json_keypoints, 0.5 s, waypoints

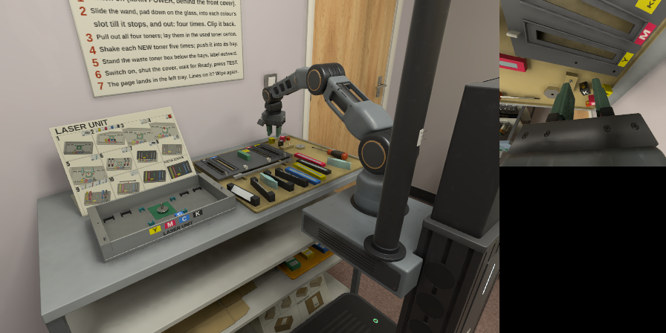R 672 -108 99, 12 -14 -98, 88 48 4, 32. Base. Camera -320 710 495, 76 -51 -40, -57 -82 -4
{"arm": {"points": [657.8, -91.7, 216.6, 649.4, -120.4, 97.5, 694.8, -95.4, 99.6]}, "base": [0.0, 0.0, 0.000]}

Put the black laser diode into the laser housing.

{"arm": {"points": [688.4, -160.7, 185.7, 686.6, -196.5, 68.3, 724.7, -161.3, 68.5]}, "base": [0.2, 0.0, 0.000]}
